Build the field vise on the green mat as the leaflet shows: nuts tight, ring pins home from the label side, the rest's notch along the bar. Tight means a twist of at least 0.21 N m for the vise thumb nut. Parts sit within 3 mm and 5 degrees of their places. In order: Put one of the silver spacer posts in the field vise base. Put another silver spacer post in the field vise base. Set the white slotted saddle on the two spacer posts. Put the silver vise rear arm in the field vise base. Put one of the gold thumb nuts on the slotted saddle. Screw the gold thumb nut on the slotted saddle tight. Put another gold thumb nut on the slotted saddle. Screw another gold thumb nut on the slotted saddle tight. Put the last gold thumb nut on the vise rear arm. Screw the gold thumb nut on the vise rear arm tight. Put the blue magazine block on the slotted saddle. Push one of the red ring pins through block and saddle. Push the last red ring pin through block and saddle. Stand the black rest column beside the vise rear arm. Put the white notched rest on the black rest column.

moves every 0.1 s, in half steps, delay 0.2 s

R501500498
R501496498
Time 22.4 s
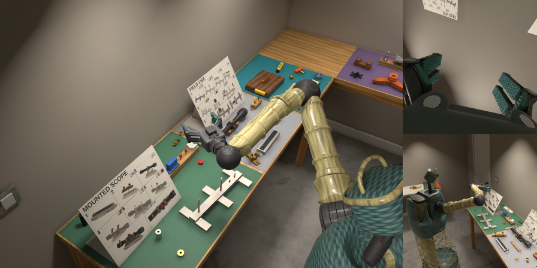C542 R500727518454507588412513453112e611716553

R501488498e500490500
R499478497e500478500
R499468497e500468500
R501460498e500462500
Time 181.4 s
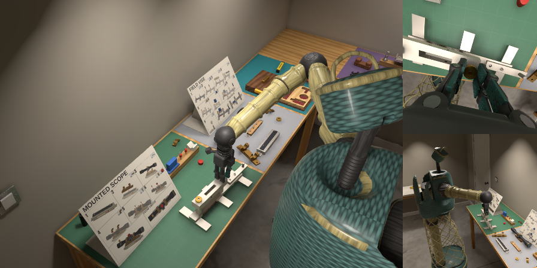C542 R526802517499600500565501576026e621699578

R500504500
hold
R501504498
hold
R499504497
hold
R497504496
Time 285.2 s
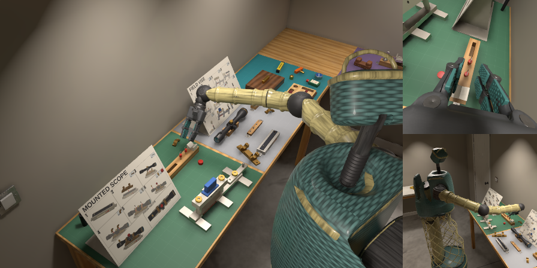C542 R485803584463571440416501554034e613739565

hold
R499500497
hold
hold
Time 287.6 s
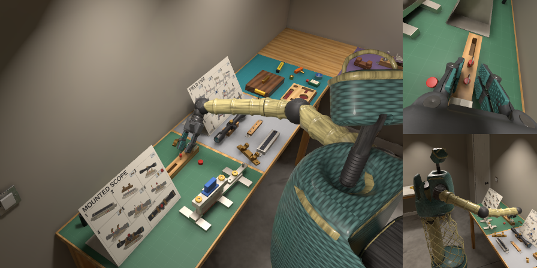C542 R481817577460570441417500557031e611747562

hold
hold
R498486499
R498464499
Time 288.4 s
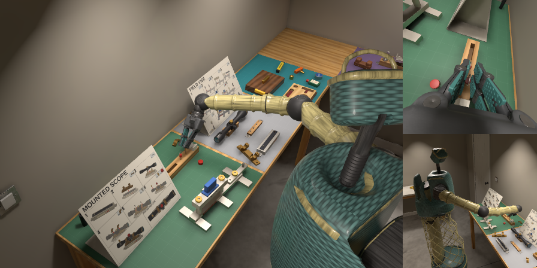C542 R481808577459570442418499557012e613743564

R575450458513498548500e661526505
R585462452516502554500
R587474447518506555500
R588480443520510552500
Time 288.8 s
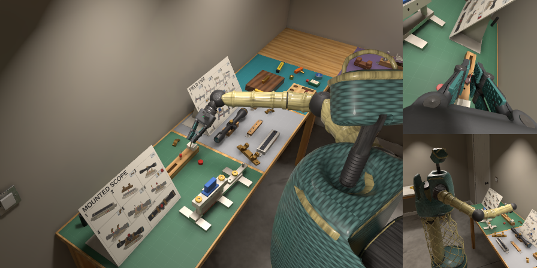C542 R494794570441562448421472555012e638741567

R588486438525516547500
R588492438526522544500
R580496441525524538500
R564500448522522527500
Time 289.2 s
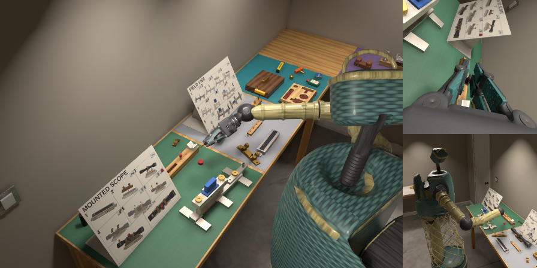C542 R512790558418545465443437554012e674746561

R551504455521520520500
R542502459518518517500
R528498465511512513500
R515498476505506507500
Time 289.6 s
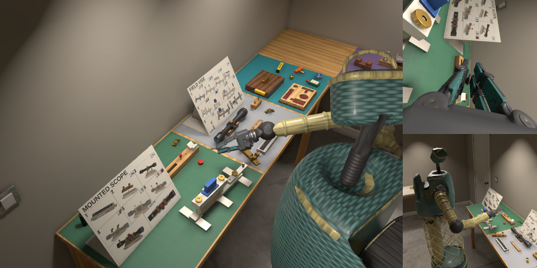C542 R526791548406532487466420549012e696742553

R512504486505504503500
R513504489506504501500e499468506
R512502486505504503500
R512502486505506503500
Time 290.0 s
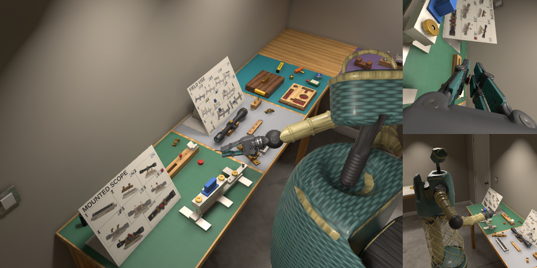C542 R530791544404527494473415546012e698731555

R509502487505506503500
R509502487505506503500
R509502487505506503500
R512502486507504504500
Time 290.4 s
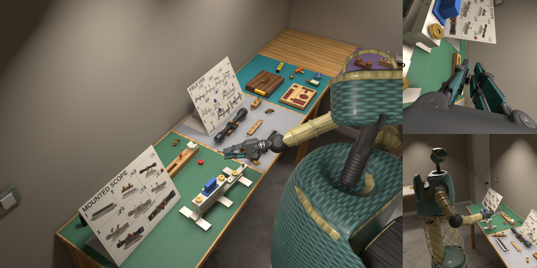C542 R533792541403525500477413543012e698726555

R512502486507504504500
R519506474511508506500
R538516446520514509500
R549526422527518510500
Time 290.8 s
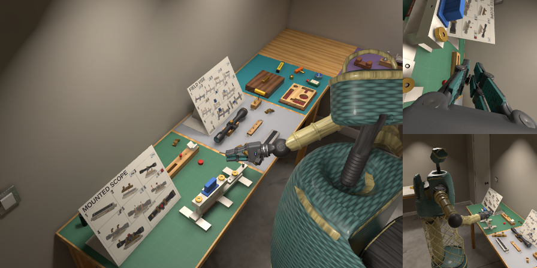C542 R536792539403523504481410540012e699726555

R547532412529514509500
R537538406529502509500
R523540403527488512500
R511538399525478516500e475556500
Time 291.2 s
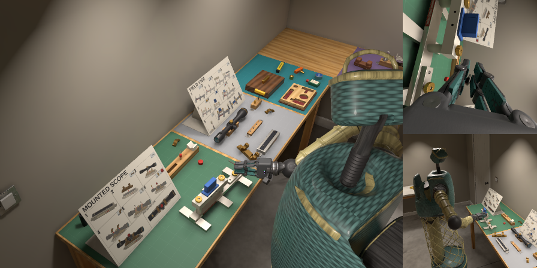C542 R546798522403515518489403523012e699731554

R499536397521470516500
R485534397517470514500
R470530400512476511500
R460526406506484506500
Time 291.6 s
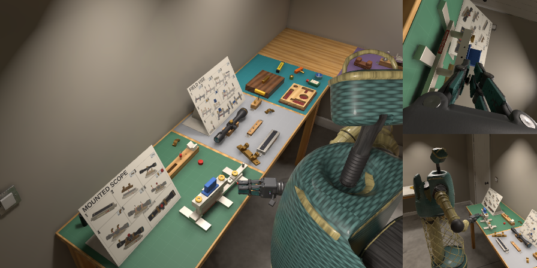C542 R547807501400502503498400504012e694742554

R453522411
R453518427502498501500e426566499
R458514452
R465506481
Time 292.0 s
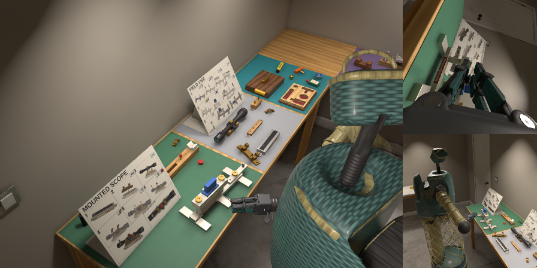C542 R538812481400498494502400500012e676755557

R472502501
R482502508
R488500509
R494498506
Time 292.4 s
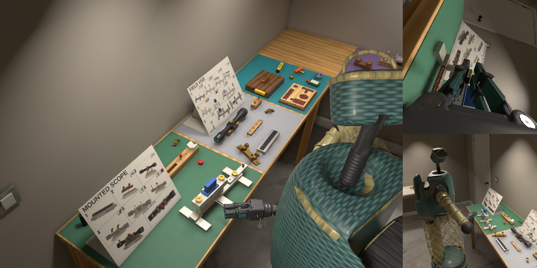C542 R531814477400498494502400499012e667762557

R496498503
R497500501
hold
hold
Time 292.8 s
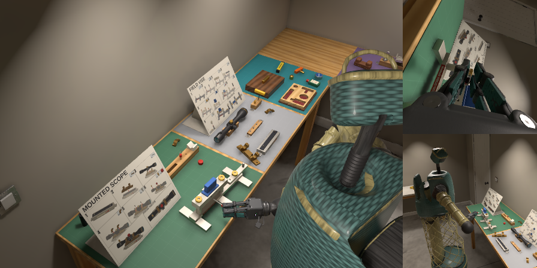C542 R530813478400498494502400499012e666761557

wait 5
R502502505
R505504507500498500500
R505502507
R504502505500498500500
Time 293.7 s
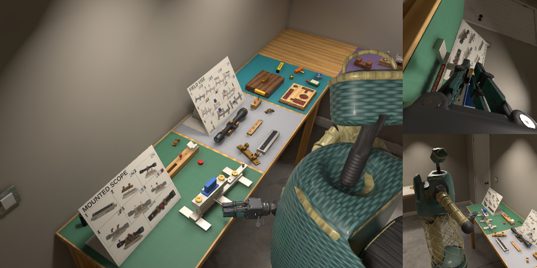C542 R531814479400498493502400500012e666761557

hold
hold
R500500500
hold
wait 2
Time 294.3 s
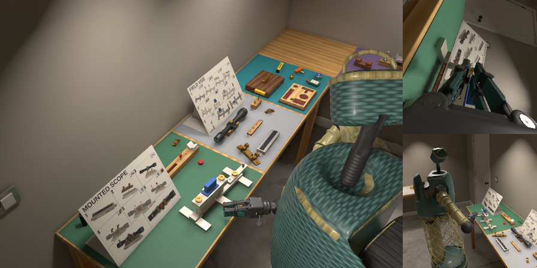C542 R531814480400498492502400500012e667760557

R497500501
R494500503
R493500505
R493500505
R492500507
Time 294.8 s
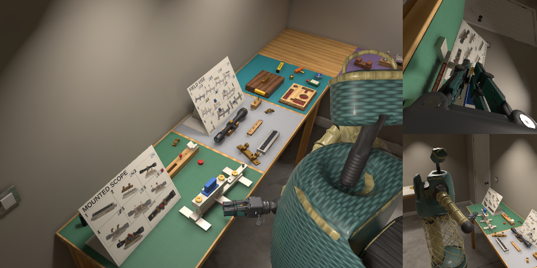C542 R531814481400498492502400500012e667760558

R492500507
R492500507
R492500507
R492500507
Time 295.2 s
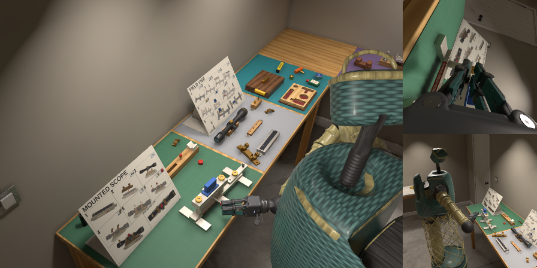C542 R529814482400498492502400500012e666759558

R491500509500500500500
R488500509
R489500508
R492500507
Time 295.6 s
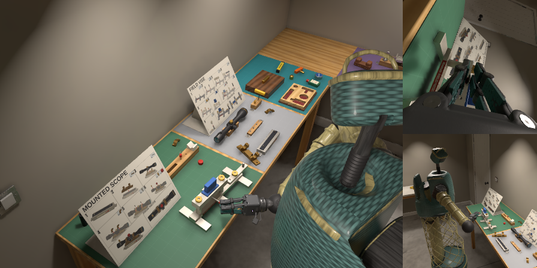C542 R527814484400498492502400500012e665759558

R493500505
R492502507
R492502507
R492502507
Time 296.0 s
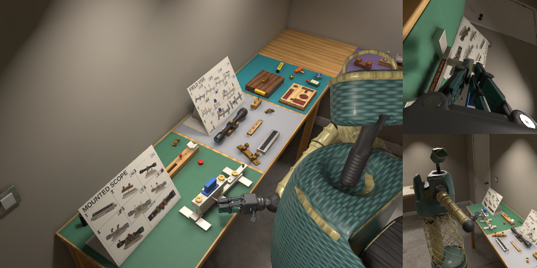C542 R525814486400498492502400500012e664758559

R492500507
R492502507
R492502507
R492502507
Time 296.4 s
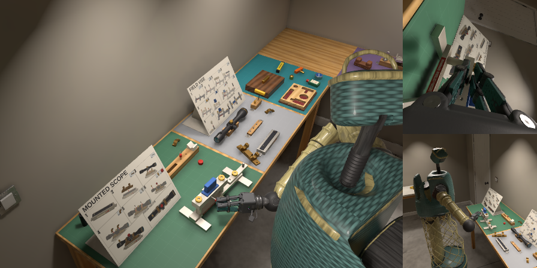C542 R524814487400497491503400500012e663758559

R491502509
R491502509
R500500500500500500500
hold
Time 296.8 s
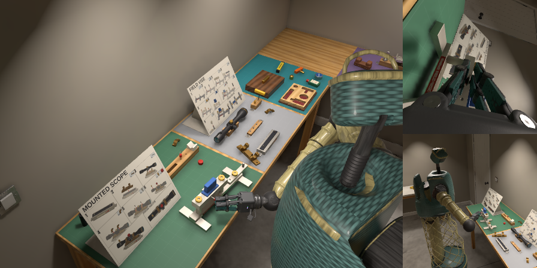C542 R522814488400497492503400499012e662758559

hold
hold
hold
hold
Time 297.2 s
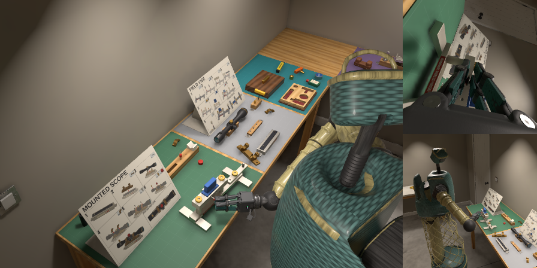C542 R522814488400497491503400499012e662758559

hold
R504502497
R507502495
R511502492
R511500492
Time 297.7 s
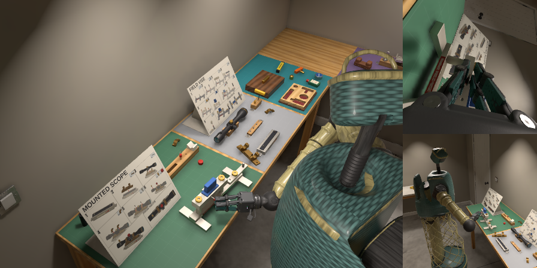C542 R523814487400497492503400499012e662758559

R511500492
R511500492
R509500491
R508500493
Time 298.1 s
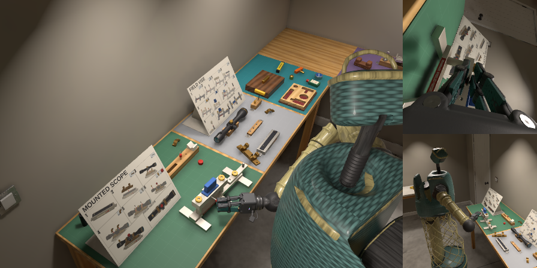C542 R525814486400497491503400499012e663758559

R508500493
R508500493
R508500493
R508500493
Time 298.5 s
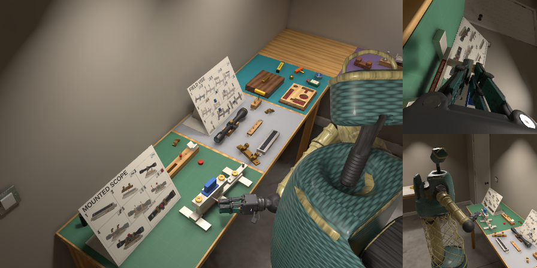C542 R527814484400497492503400499012e664758559

R508500493
R507500490
R507500490
R508500493
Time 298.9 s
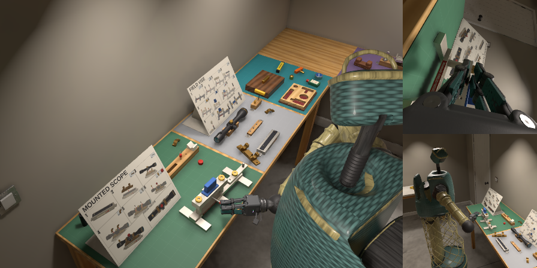C542 R529815483400497492503400499012e665759558

R508498493
R506498492
R504500493
hold
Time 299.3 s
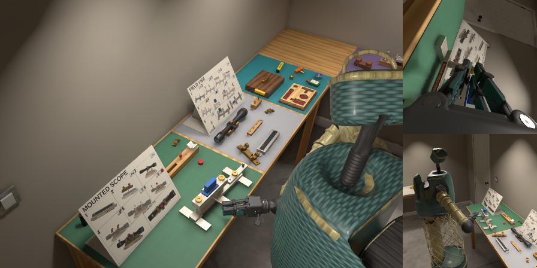C542 R530814481400497492503400499012e666759558

R500500500
hold
hold
hold
